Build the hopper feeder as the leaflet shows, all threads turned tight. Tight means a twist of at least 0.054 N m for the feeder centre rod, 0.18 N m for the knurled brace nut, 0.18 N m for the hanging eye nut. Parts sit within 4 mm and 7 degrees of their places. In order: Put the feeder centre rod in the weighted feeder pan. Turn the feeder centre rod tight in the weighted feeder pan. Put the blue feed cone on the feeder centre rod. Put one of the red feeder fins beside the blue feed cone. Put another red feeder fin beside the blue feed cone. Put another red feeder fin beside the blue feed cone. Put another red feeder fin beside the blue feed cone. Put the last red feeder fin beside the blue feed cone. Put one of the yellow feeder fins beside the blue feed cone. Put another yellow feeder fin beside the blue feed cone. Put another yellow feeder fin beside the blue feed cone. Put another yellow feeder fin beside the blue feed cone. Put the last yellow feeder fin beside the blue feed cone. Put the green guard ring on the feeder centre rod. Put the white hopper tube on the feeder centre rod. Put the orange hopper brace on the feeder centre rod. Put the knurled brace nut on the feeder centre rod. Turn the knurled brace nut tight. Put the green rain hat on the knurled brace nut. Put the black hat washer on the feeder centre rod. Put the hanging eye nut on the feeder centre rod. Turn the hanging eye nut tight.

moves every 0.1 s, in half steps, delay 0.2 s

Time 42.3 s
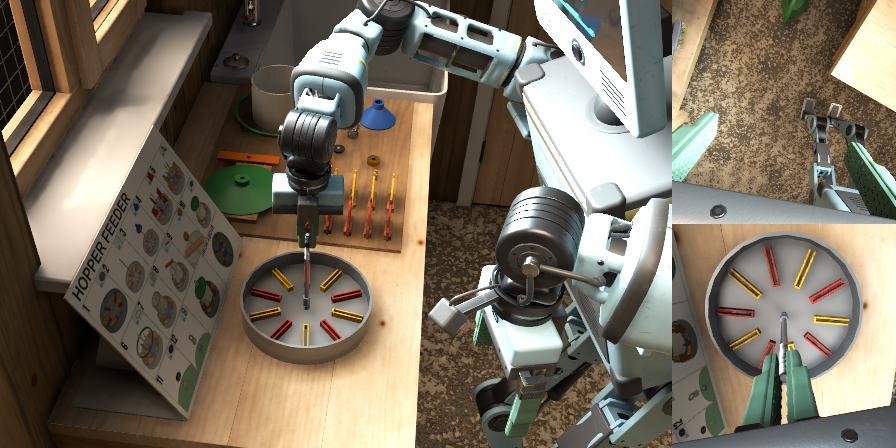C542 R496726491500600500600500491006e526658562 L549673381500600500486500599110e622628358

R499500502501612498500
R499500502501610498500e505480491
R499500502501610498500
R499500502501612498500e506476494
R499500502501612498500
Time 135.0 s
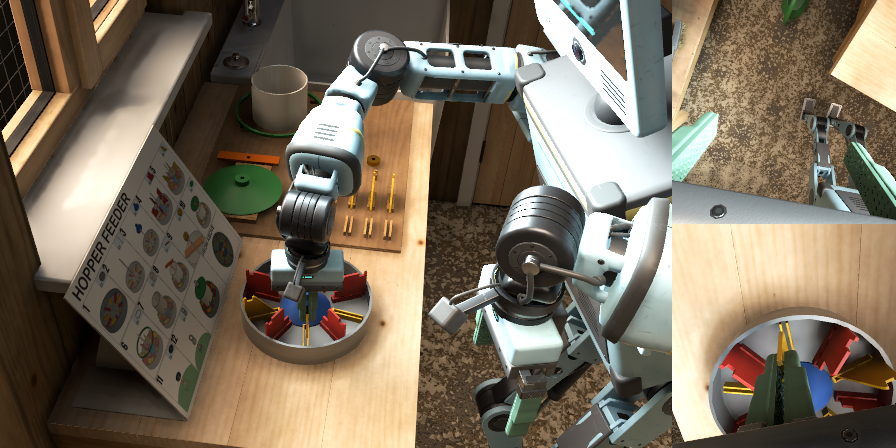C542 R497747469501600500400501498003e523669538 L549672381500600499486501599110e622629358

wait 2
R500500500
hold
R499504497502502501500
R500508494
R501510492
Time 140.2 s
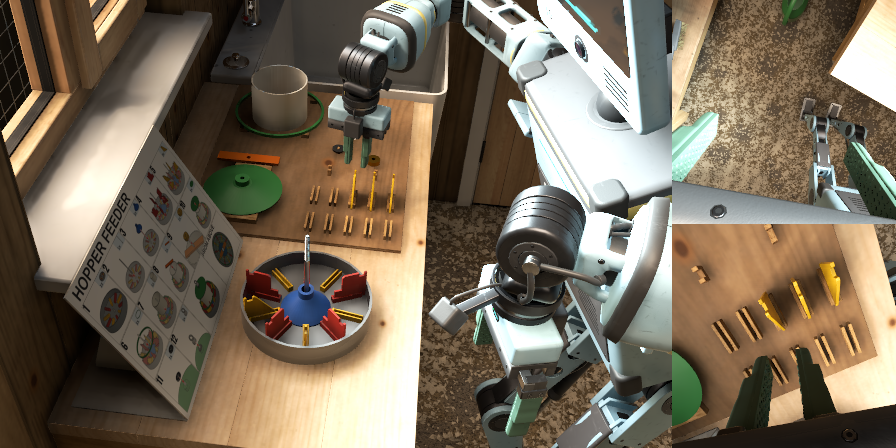C542 R519739566500600499595500470022e569674623 L550672381500600500486500599110e622628358

R500544513502490501500
R499524502
hold
R501500498500500500500
hold
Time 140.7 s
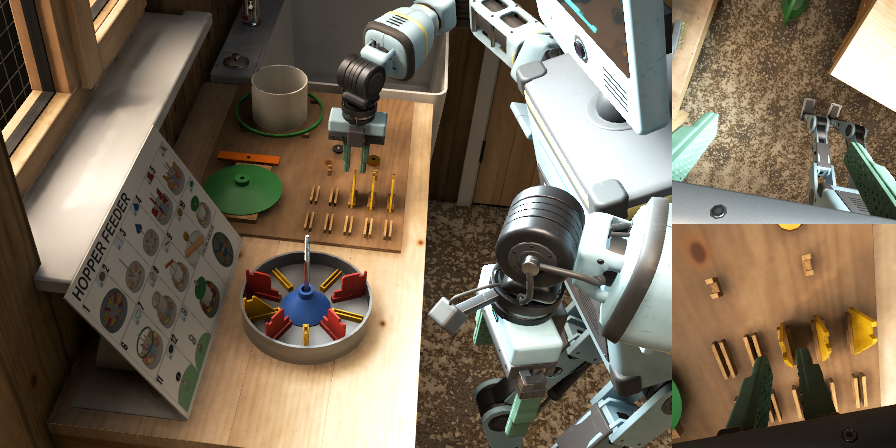C542 R519749573500600500599500488022e574678626 L549672381500600500486500599110e622628358

R500506500
R500520500
R500534500
R500538500
R500532500500500500478e491498497
R500518500
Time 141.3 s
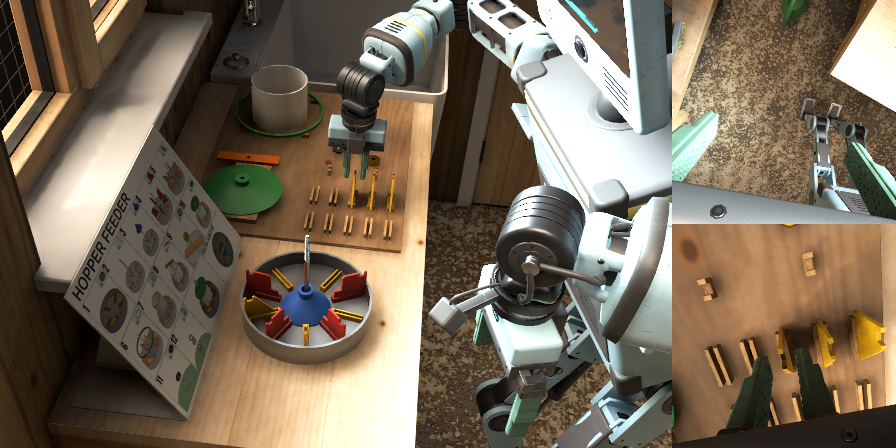C542 R519754573500600500599500488022e573678625 L549672381500600500486501599110e622628358

hold
hold
R500492500
R500474500
R500448500
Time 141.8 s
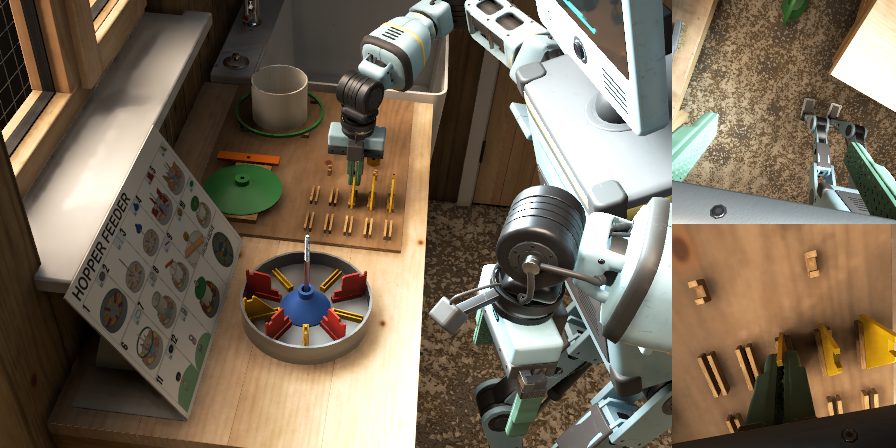C542 R519758573500600500599500488003e571678625 L549672381500600500486501599110e622628358

R500422500
R495412490500498500500
R483420469500490500500
R465440442500480500500
R447470413500470500500e410456449
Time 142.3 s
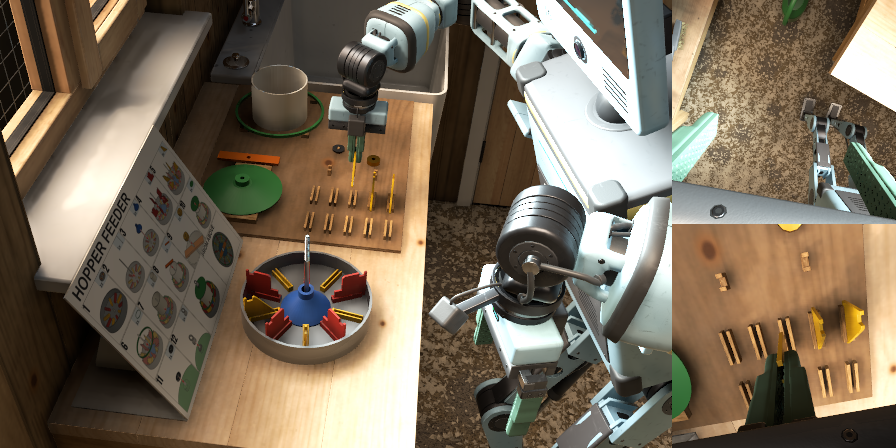C542 R518740571500600500599500489003e574676626 L550672381500600500486501599110e622628358

R438494395500464500500e393458428
R434500389500462500500e397468419
R436502390498460499500e402480408
R436498390497460501500
R436502390499462502500
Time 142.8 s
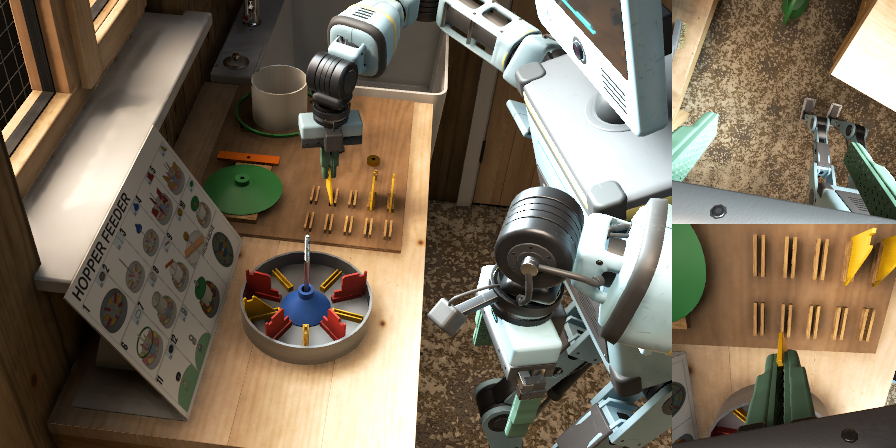C542 R503734546500600500598499520003e551667610 L549672381500600499486501599110e622628358

R434500389499462502500
R438504395500464500500e442504396
R446512410499468502500e455508407
R459526433499476502500e469516428
R478550465500488500500e484526461
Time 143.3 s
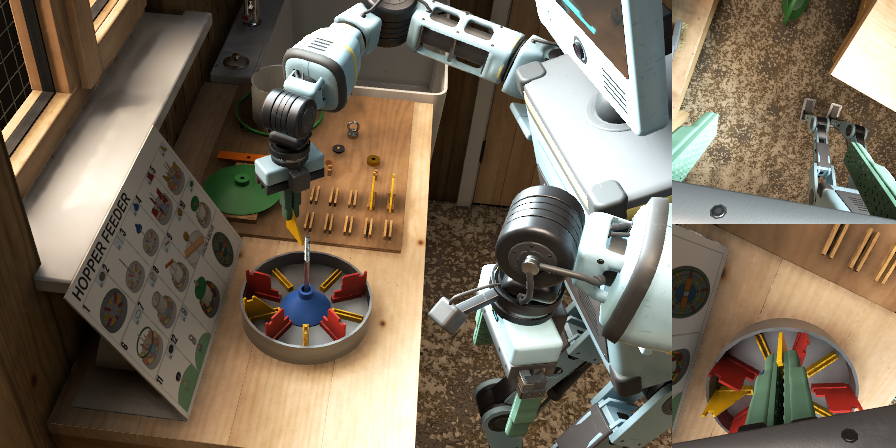C542 R487735517501600500585499552003e530666582 L549672381500600499486501599110e622628358

R491558490499496502500
R497556501
R499542502
R500522500
hold
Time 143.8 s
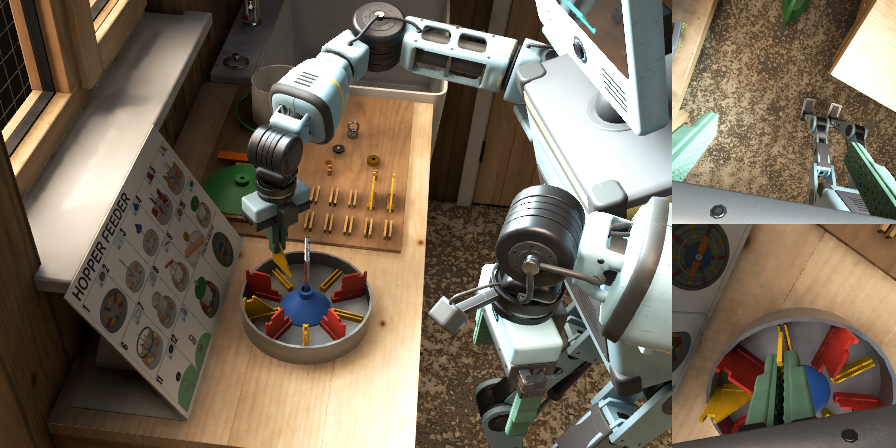C542 R483748510500600500580500560003e525672571 L549672381500600499486501599110e622628358

hold
hold
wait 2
R497502501
R497506503
R496510505
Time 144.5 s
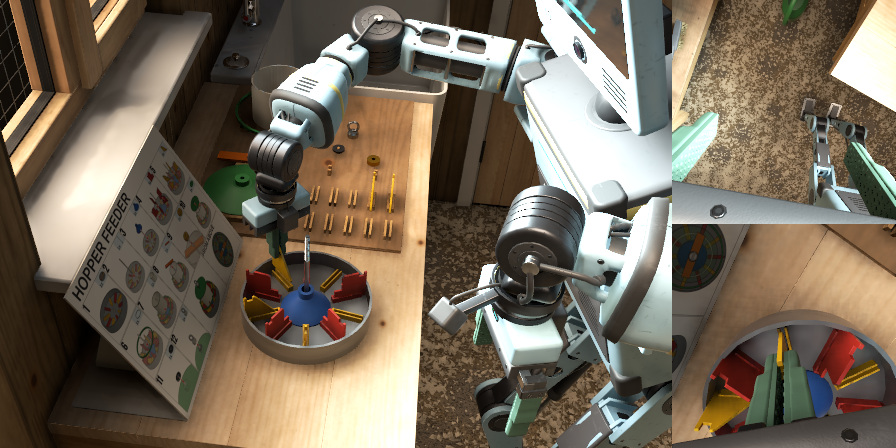C542 R482749510500600500580500560003e525674571 L549672381500600500486501599110e622628358

R498512506500498500500
R498512506
R499512504
R500510500
R500510500
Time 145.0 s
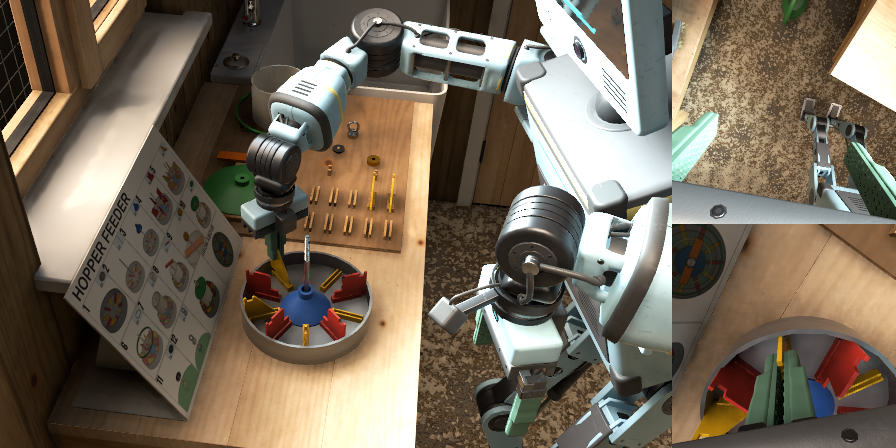C542 R482752511500600500580500560003e525675572 L549672381500600500486501599110e622628358

R498512499
R500512500
R500512500
R500512500
R500510500
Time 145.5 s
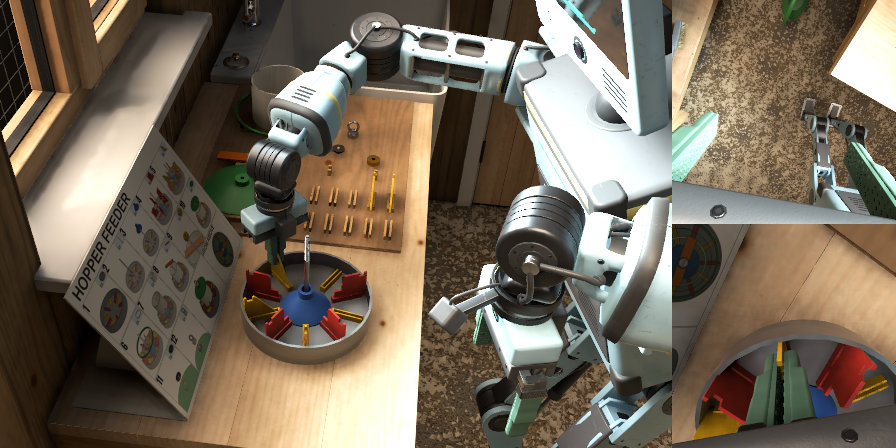C542 R482755511500600500580500560003e525677571 L549672381500600500486501599110e622628358

hold
R500500500
hold
hold
hold
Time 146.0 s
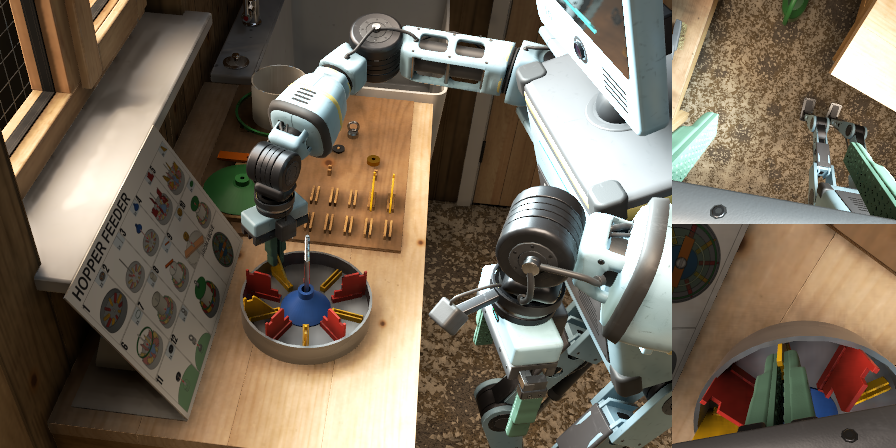C542 R482756511500600500580500560003e525678571 L549673381501600500486501599110e622628358

hold
hold
R500500500500500500519
hold
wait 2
R500492500
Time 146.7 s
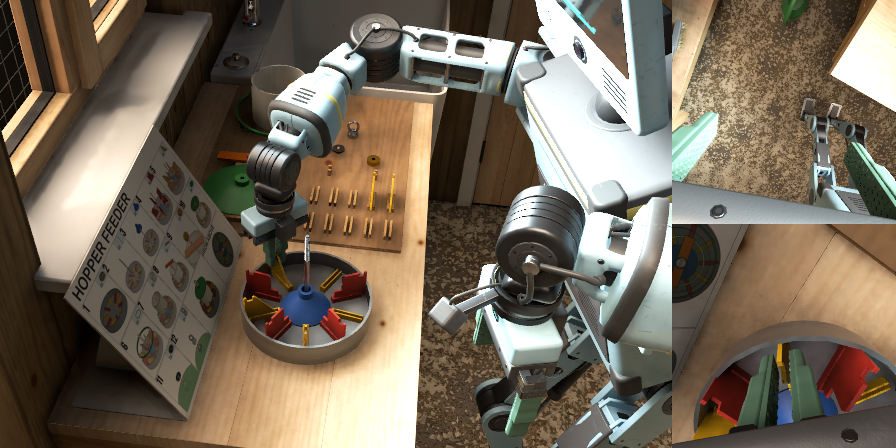C542 R482756511500600500580500560019e525678571 L549672381500600500486501599110e622628358

R500472500
R500446500
R501418503
R513412517500506500500e513452525
R540436549501518498500e528456560
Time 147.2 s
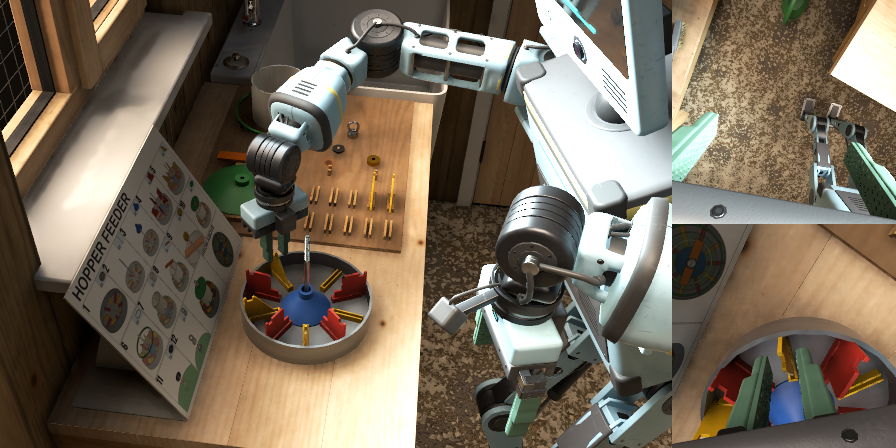C542 R482750511500600500580500560022e525675572 L549672381500600500486501599110e622628358

R566468581501530498500
R578490600500536500500
R583502606500538500500
R584508606501538498500
R585508605501538498500e590510602
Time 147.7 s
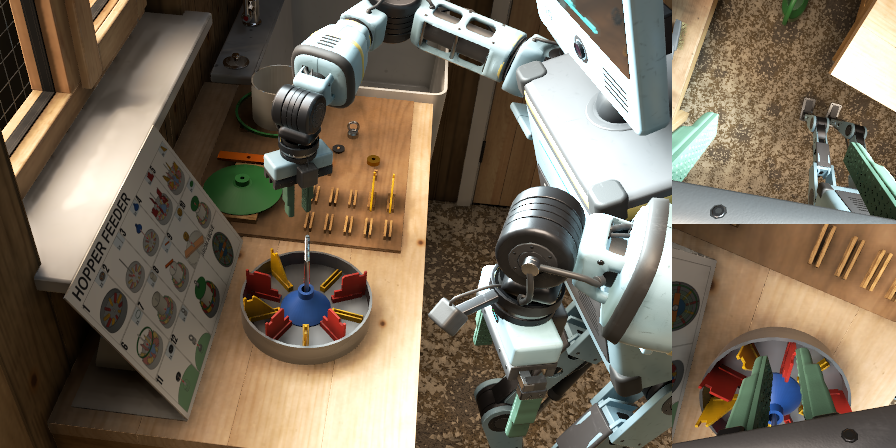C542 R494735526499600500590500544022e535666591 L549673381500600500486500599110e622628358

R585508605501540498500e599516595
R583506606501540498500e611526590
R583510606501538498500e621536581
R574516594500534500500e618540563
R557534570501526498500
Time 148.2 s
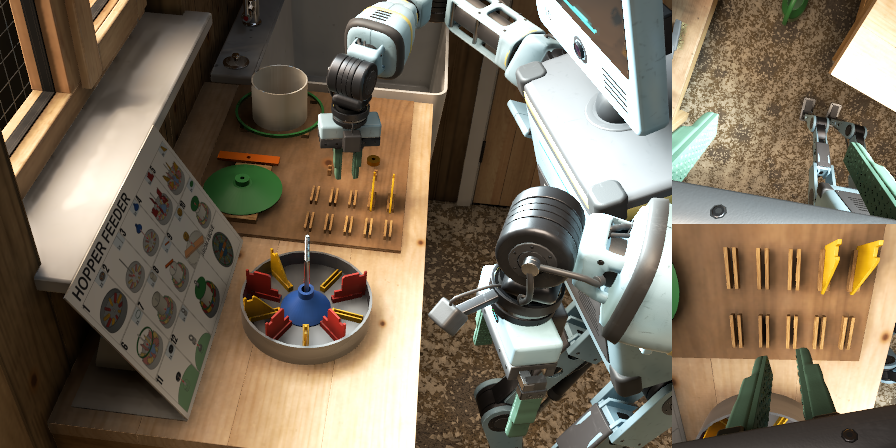C542 R516737555500600500600500509022e560671618 L549673381500600500486500599110e622628358

R536548544501516498500
R518554523
R506542508500502500500
R501522503500502500500
hold
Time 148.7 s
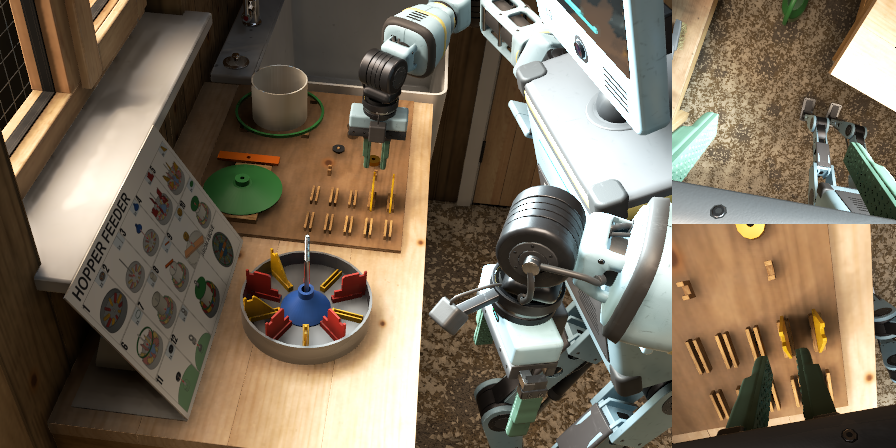C542 R529746571500600500599500489022e581679628 L549673381500600500486500599110e622628358

hold
hold
R498516499
R498534499
R500540500
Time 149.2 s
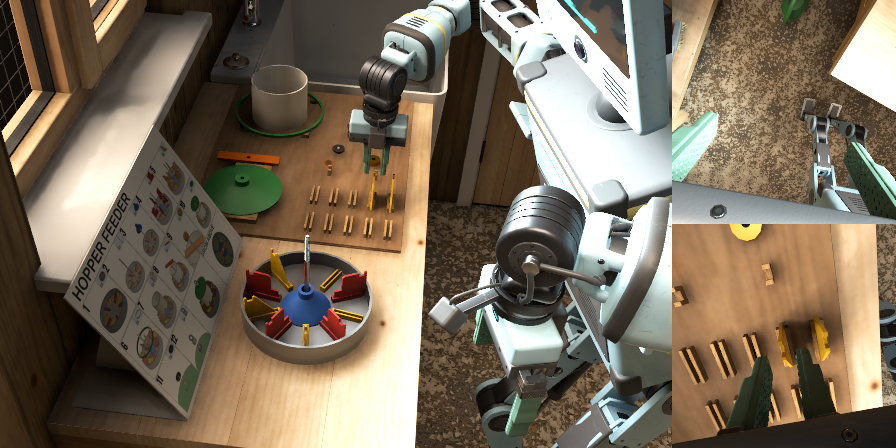C542 R529749572500600500599500488022e581679628 L549672381500600500486501599110e622628358

R498536499500500500478
R498522499
hold
hold
R500496500
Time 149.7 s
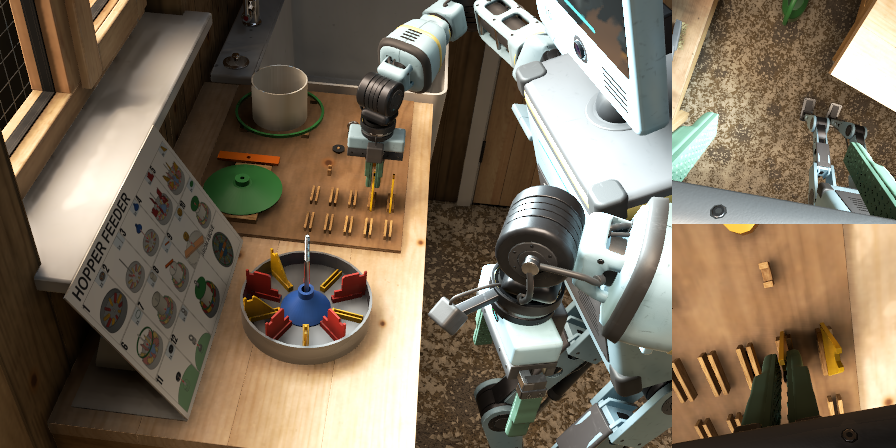C542 R529758572500600500599500488004e578680627 L549672381500600500486501599110e622628358

R500476500
R500450500
R500420500
R501404492500504500500
R494420454500526500500
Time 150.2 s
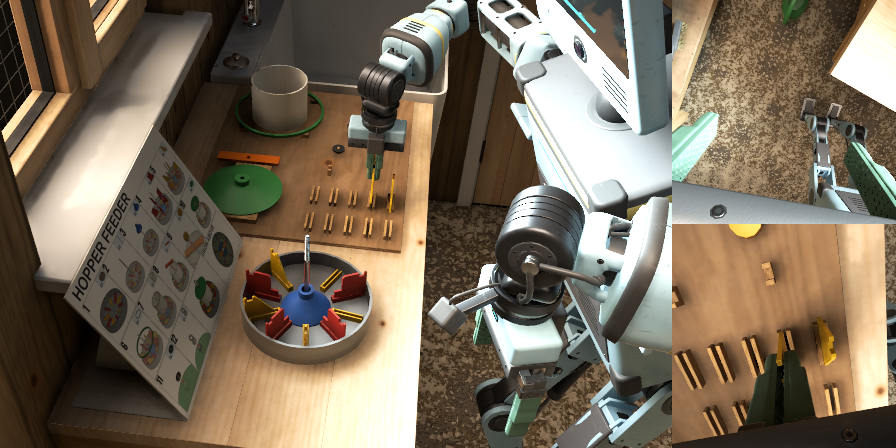C542 R529750572500600500599500488003e580680628 L549672381500600500486501599110e622628358

R489448414501550498500e419458471
R485474387501564498500e389450446
R482490378501570498500e386454436
R483502374498574499500e386464419
R483502370498576499500e390468406
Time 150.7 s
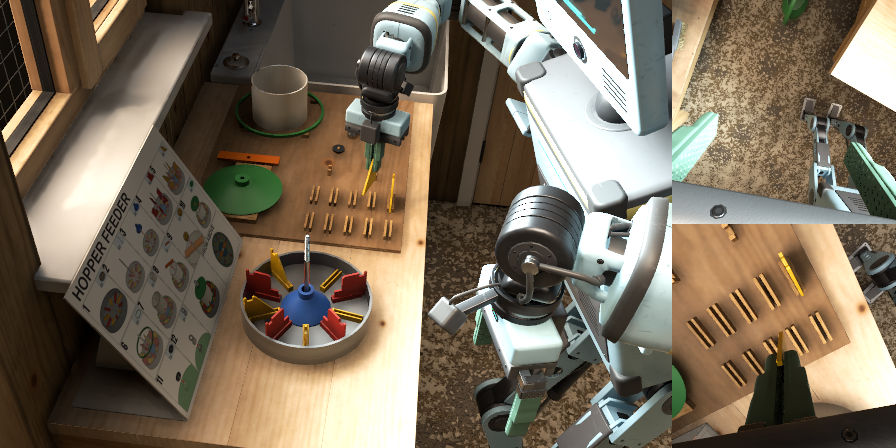C542 R526735552500600501588501452003e566672622 L549672381500600499486501599110e622628358

R484502366498578499500e396470389
R481498361497580501500e409474383
R480502358498584499500e419482371
R480500358498584499500e432486363
R482504365498578499500
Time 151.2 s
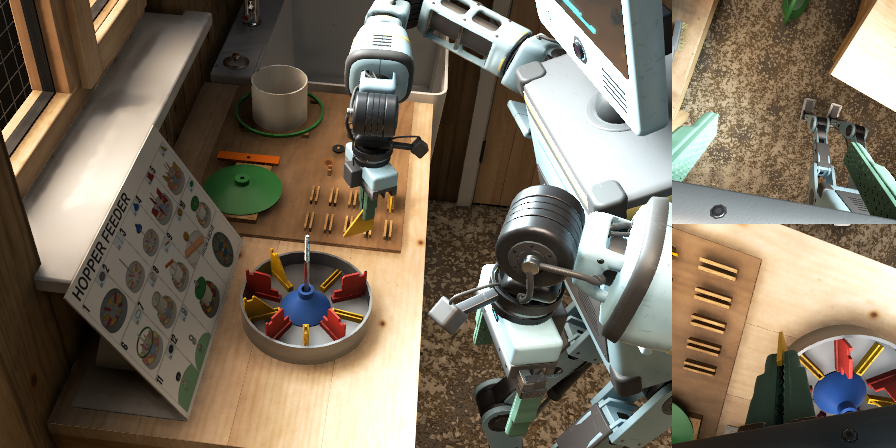C542 R522735517500600500534501406003e538663594 L549672381500600499486501599110e622628358

R483510376497572501500
R486528409499554502500
R492552449500530500500
R496564482498514499500e490534473
R497560497e494528492
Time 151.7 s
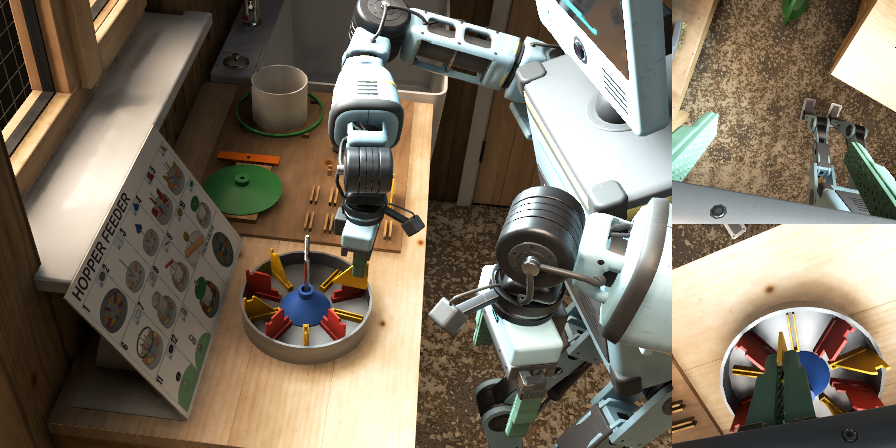C542 R518739486500600501474501403003e525662561 L549672381500600499486501599110e622628358

R497540501e497518497
R499520502
hold
hold
hold
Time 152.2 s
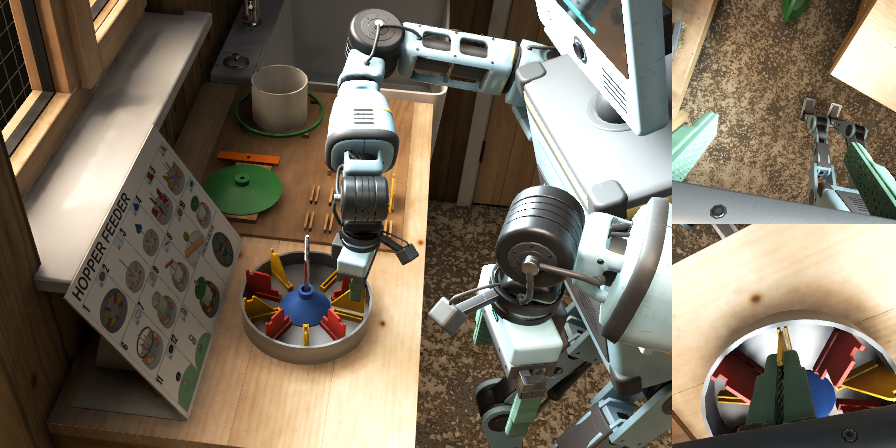C542 R518750485500600500470500404003e523669558 L549672381500600500486501599110e622628358

hold
R500500500
R503504499
R505508497
R508508496502500501500
R506508496
R505510497
R502512501
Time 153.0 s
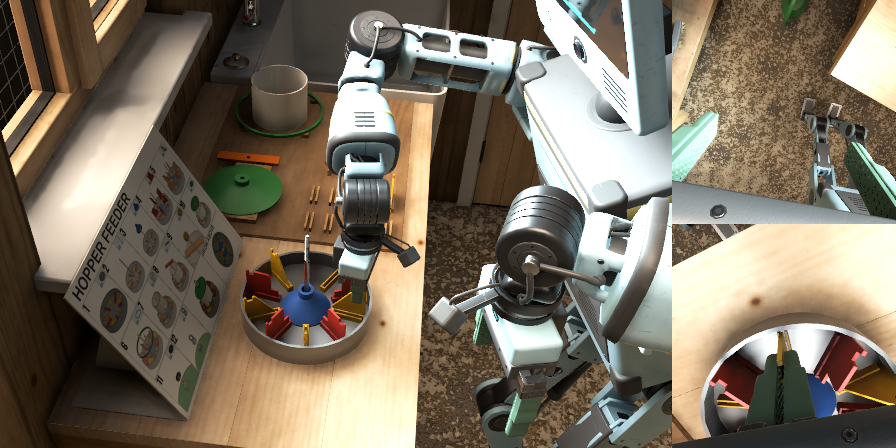C542 R519751484499600500470500405003e523669557 L549672381500600500486501599110e622628358

R500512500
R500512500
R500512500
R500510500
R500510500
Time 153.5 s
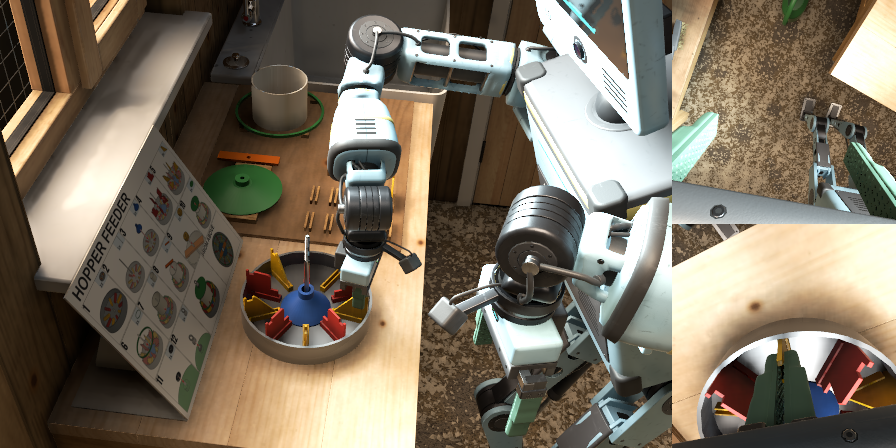C542 R519754484499600501470501404003e522671556 L549672381500600500486501599110e622628358

R500510500
R500508500
R500500500
hold
hold
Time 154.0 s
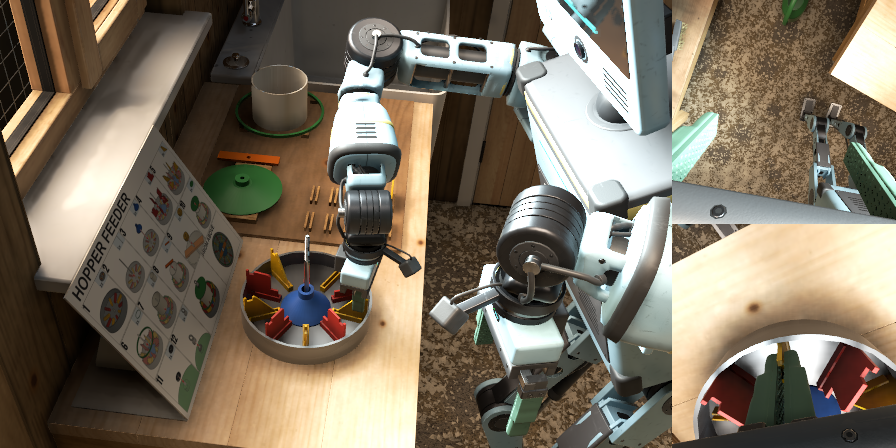C542 R519756484499600501470501405003e522672556 L550672381500600500486501599110e622628358

hold
hold
hold
R500500500500500500519
hold
hold
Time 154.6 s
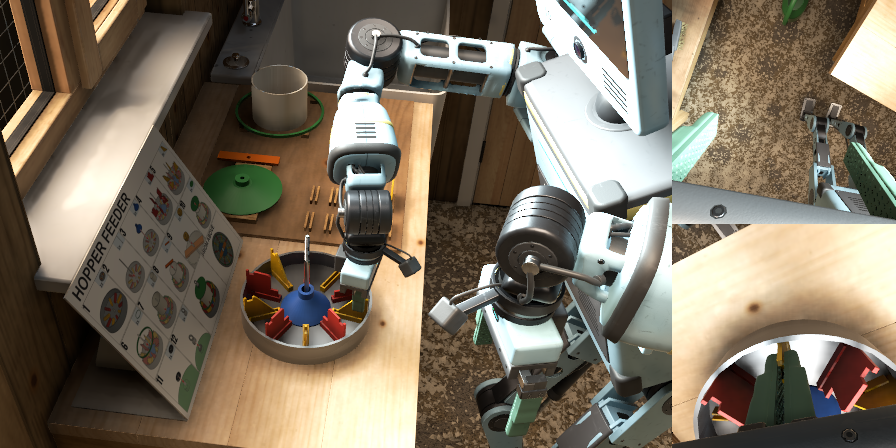C542 R519756484499600501470501404006e522672556 L549672381500600500486501599110e622628358

hold
hold
R500482500
R500460500
R500432500
R500414506500498500500
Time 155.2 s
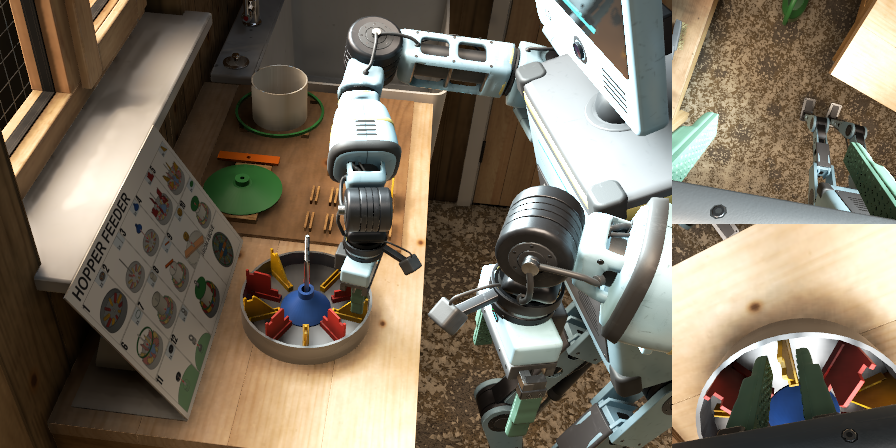C542 R519753484499600501470500404022e522671556 L549672381500600500486501599110e622628358

R509422537500478500500e515454543
R519448576501454498500e522466579
R525476608501438498500e531486610
R528496623500430500500e541504622
R530504630500426500500e555512626
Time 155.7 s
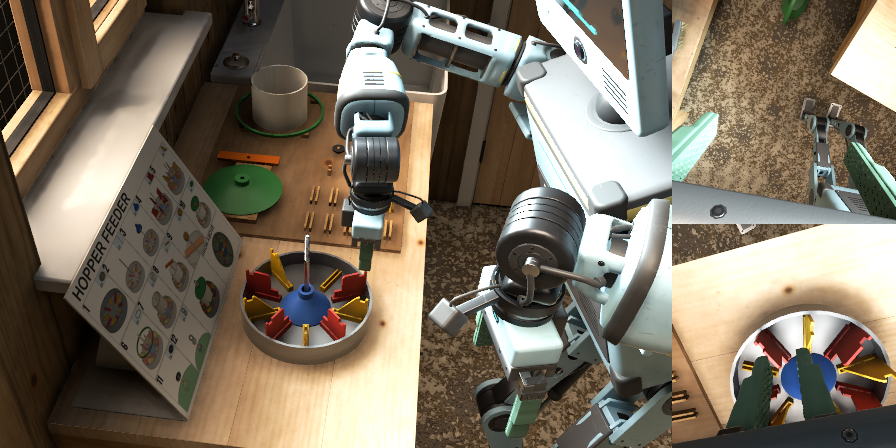C542 R522735495500600501492500400022e526661567 L549673381500600500486500599110e622628358

R531506628500424500500e568516624
R531508628500424500500
R531506628502424501500
R531506628502426501500
R528506623502428501500
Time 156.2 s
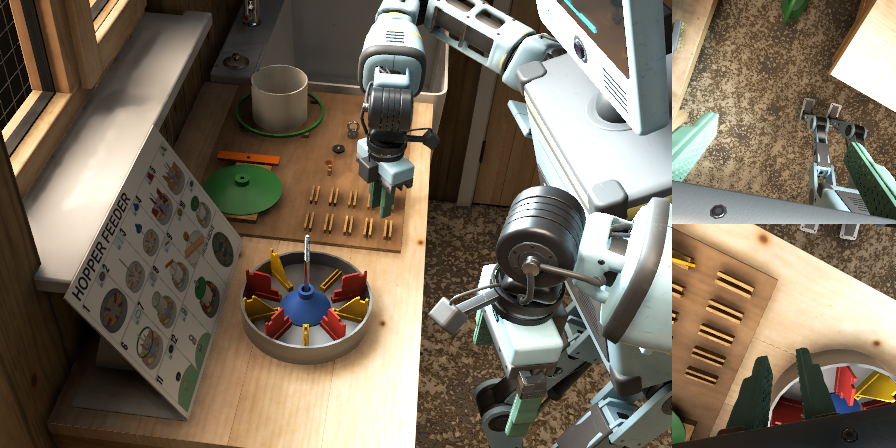C542 R530736530499600499558500419022e542664601 L549672381500600500486500599110e622628358

R527508619503430499500
R526508616503432499500
R521520600502440501500
R515538575502456501500
R509548547503474499500
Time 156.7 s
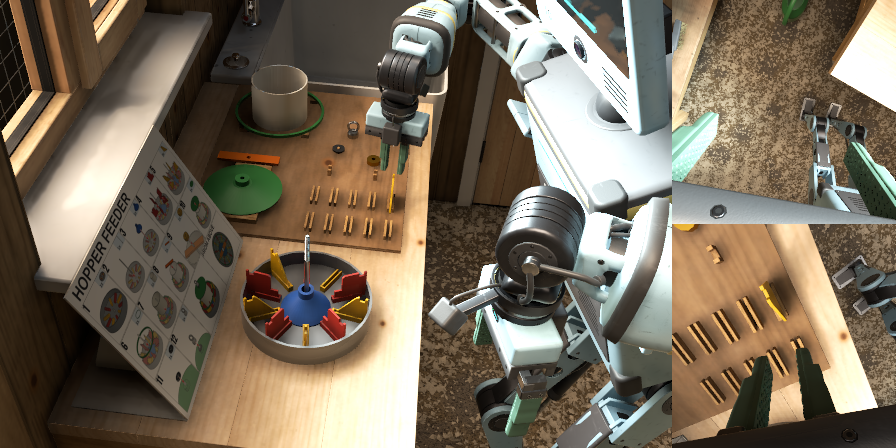C542 R537738562500600499596500470022e575676626 L549672381500600500486500599110e622628358

R503550522500488500500
R500538506500496500500
R499518502
hold
hold
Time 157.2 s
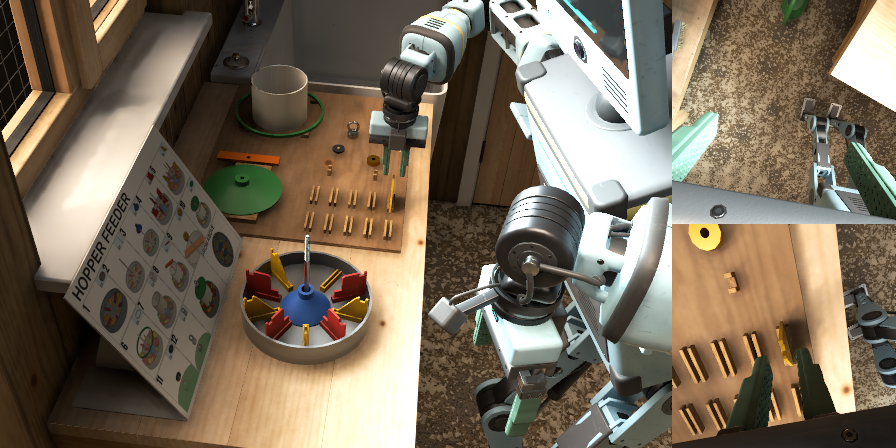C542 R539749570500600500599500488022e587681630 L549672381500600500486500599110e622628358

R500516500
R500532500
R500540500
R498536499500500500478
R500522500
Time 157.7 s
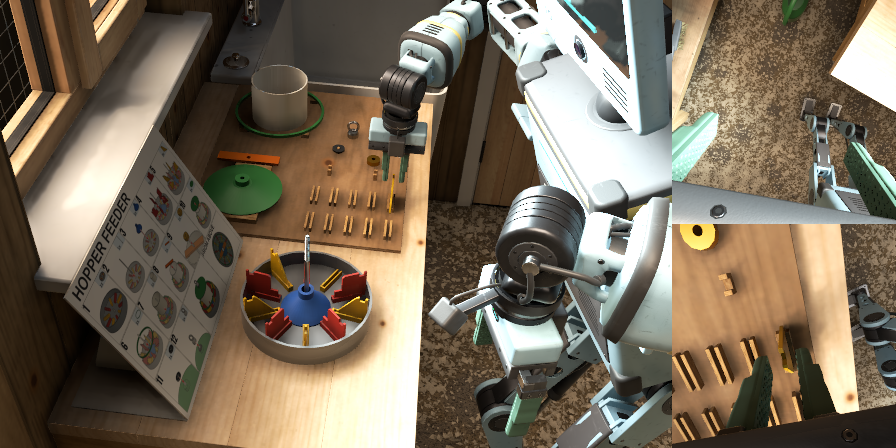C542 R539754570500600500599500488022e586682630 L549672381500600500486501599110e622628358

hold
hold
R500496500
R500478500
R501452498
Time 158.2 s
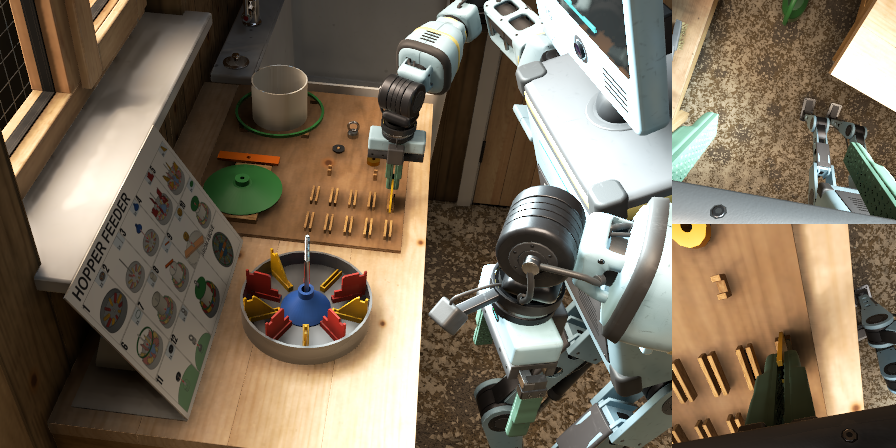C542 R539758570500600500599500488003e585682629 L549672381500600500486501599110e622628358

R501424498
R497408495
R482418466500508500500
R466440432501516498500e406458473
R449470401501522498500e369440450
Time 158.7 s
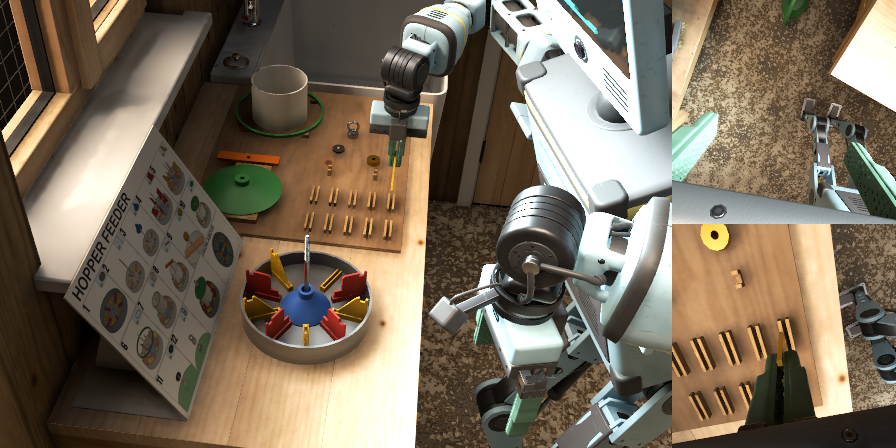C542 R538740569500600499599500487003e588681630 L550672381500600500486501599110e622628358

R440490385500526500500e357440424
R440500378500528500500e364450410
R438498378497530501500
R436498375497530501500
R440504378498528499500
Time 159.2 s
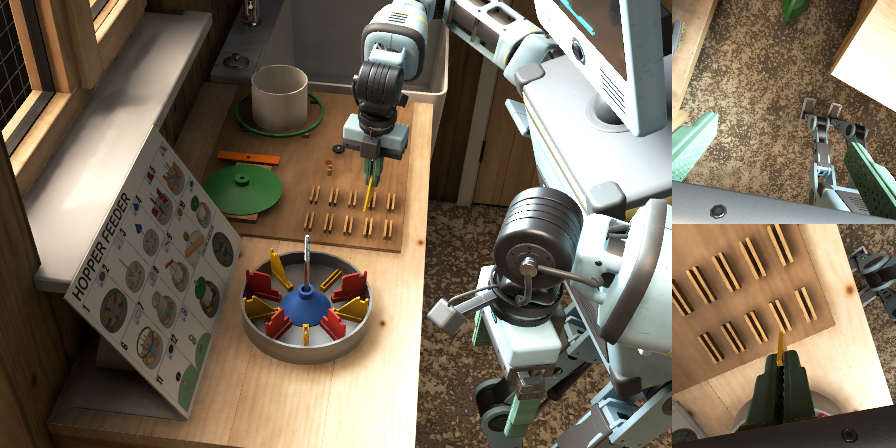C542 R524734541500600501594500465003e555667614 L549672381500600499486501599110e622628358

R443508386498526499500e424490392
R450518403497522501500
R468538439499514502500
R486560474499508502500
R496564494
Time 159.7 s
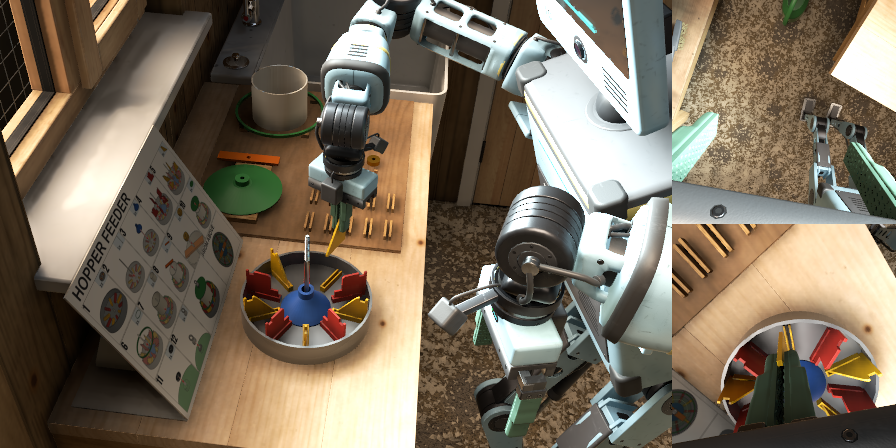C542 R510737512500600500583500444003e532663586 L549672381500600499486501599110e622628358

R498552499
R500530500
hold
hold
hold
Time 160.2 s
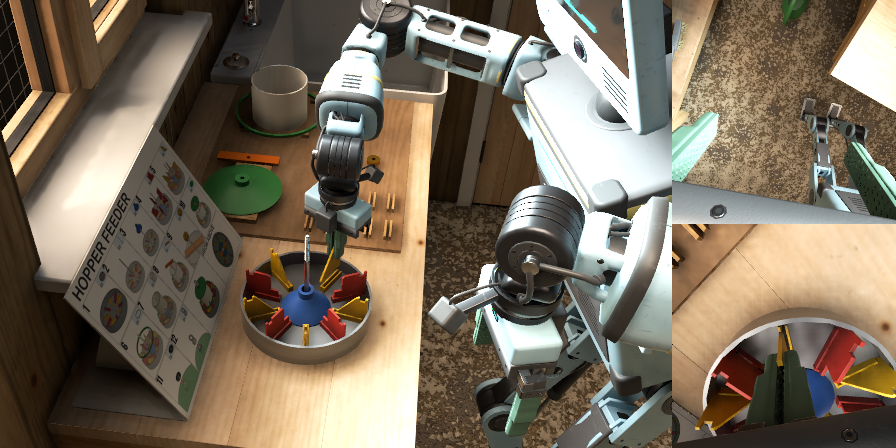C542 R509749510499600500582500442003e529670581 L549672381500600500486501599110e622628358

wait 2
R500502500
R503506503
R504510506501500498500
R504510506e500498500
R504510506
R503508503
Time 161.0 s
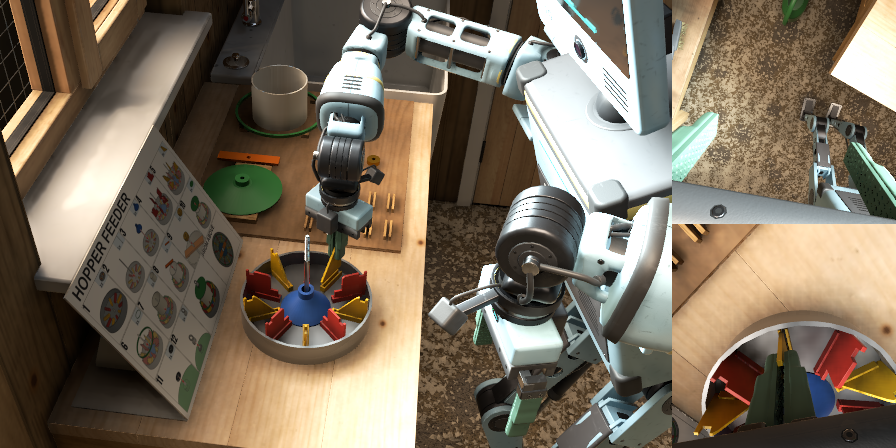C542 R509750511500600500582500442003e529671581 L549672381500600500486501599110e622628358

R501510503
R500512500
R500512500
R500512500
R500512500
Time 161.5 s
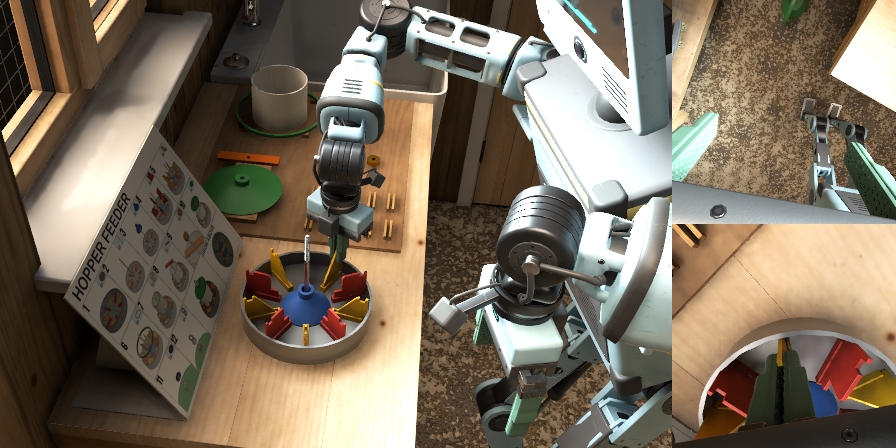C542 R510753511500600500582500442003e529672582 L549672381500600500486500599110e622628358

R500512500
R500510500
R500510500
R500500500
hold
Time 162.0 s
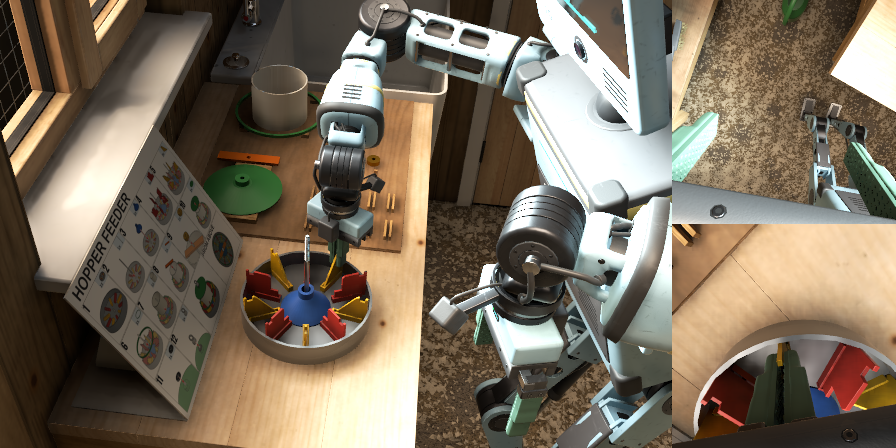C542 R510755511500600500582500442003e529673581 L550672381500600500486501599110e622628358

hold
hold
hold
hold
R500500500500500500519
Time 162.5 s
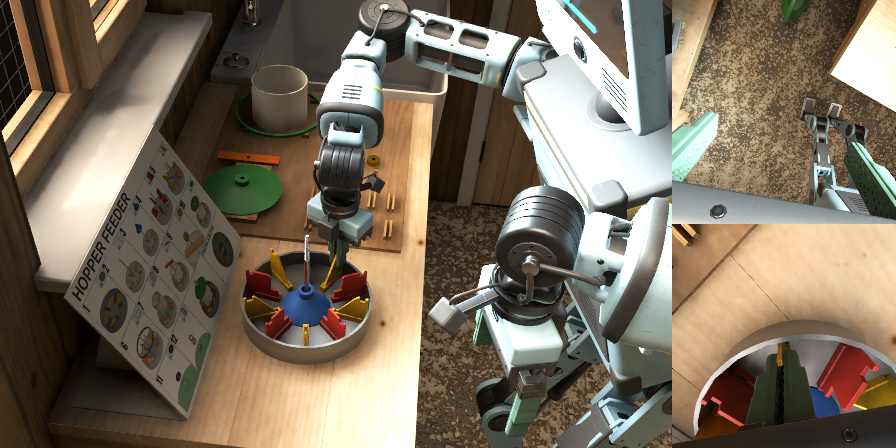C542 R510755511500600500582500442003e529673581 L549672381500600500486501599110e622628358

hold
hold
hold
R500490500
R500468500
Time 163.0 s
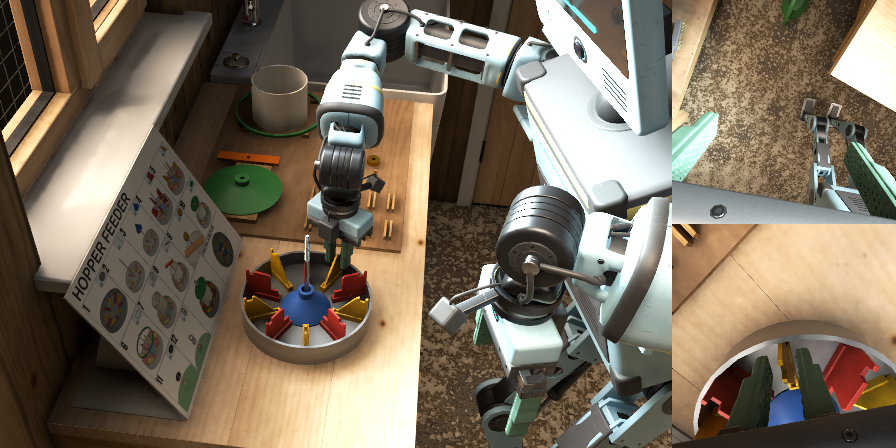C542 R510755511500600500582500442022e529673581 L549672381500600500486501599110e622628358

R499440502
R500412506503500499500
R499414534508498496500e518452521
R496448581514492490500e528470543
R495482623520486486500e535490558
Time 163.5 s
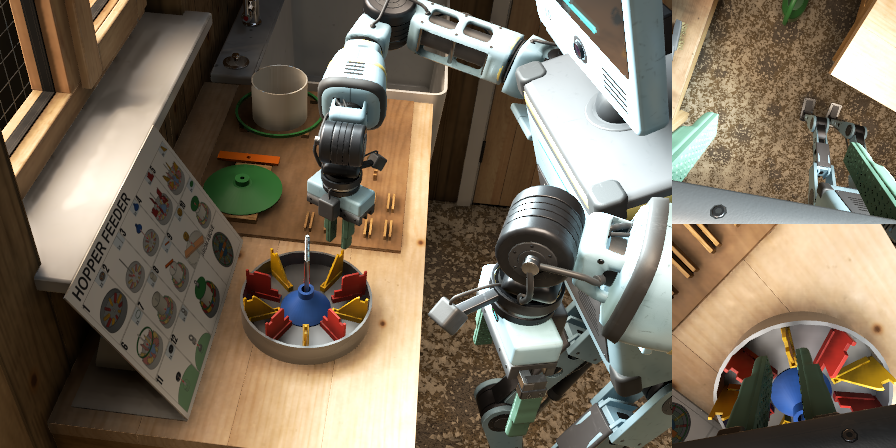C542 R510741513501600501582500442022e530668583 L549672381500600500486501599110e622628358

R495502642525484483500e535504558
R494508644527484484500e535502552
R494514644528484486500e535506548
R493510645529484489500e534508543
R493512647530484487500e536510544
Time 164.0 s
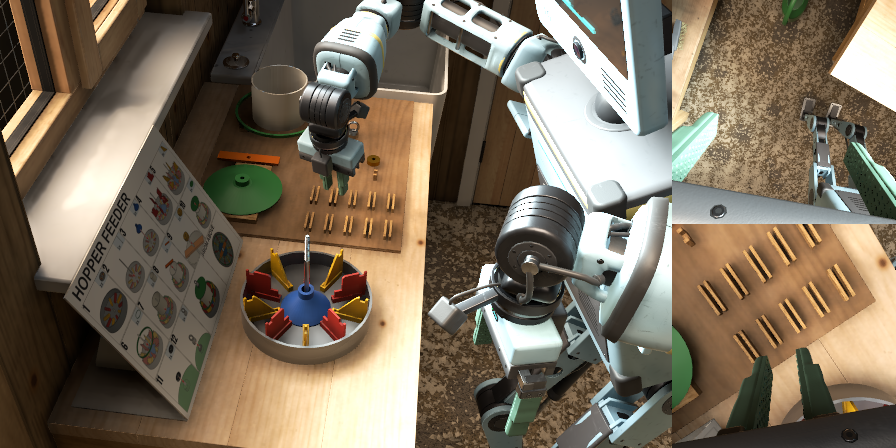C542 R508737547512597522588499453022e539664597 L549672381500600500486500599110e622628358

R490512649530484487500e532508536
R490512649529484489500e533510534
R491510647530484491500e532512532
R491510647530484491500e530514529
R488510648532484492500e532522530
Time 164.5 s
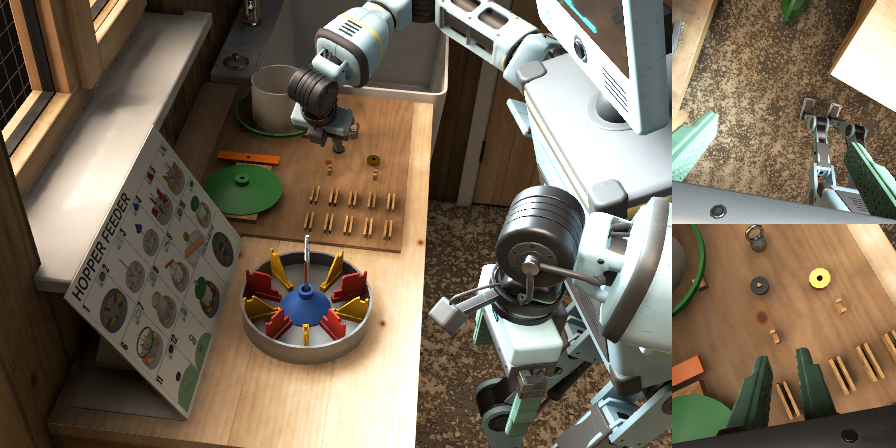C542 R506740586518586548594499466022e549667608 L549672381500600500486500599110e622628358

R486508647532482494500e534528530
R489508646532482494500e535532529
R489510644531484496500e533536526
R488516629528486497500e527536520
R490536598522488497500e510534508
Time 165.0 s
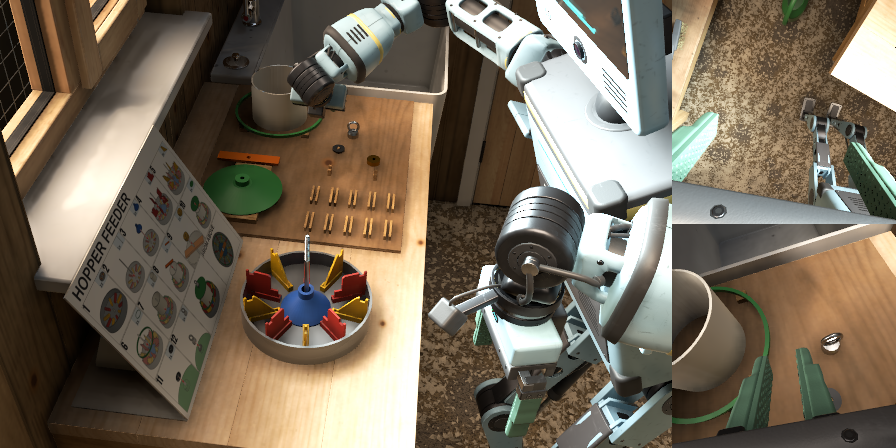C542 R504742625515568572598499480022e558673617 L549672381500600500486500599110e622628358

R492548561515490499500e500532500
R492550529e493530496
R497544509504498501500
R497522501
hold
